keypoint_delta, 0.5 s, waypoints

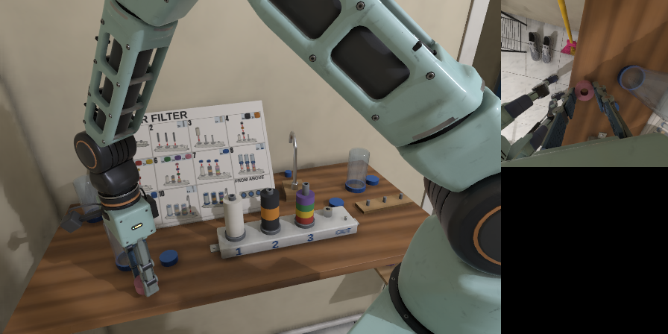R -233 464 437, 0 100 0, -65 0 76, 39. Base. Camera 1367, -2 47 88, 100 5 0

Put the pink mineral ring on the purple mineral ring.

R637388569497500503505501495 B500500500
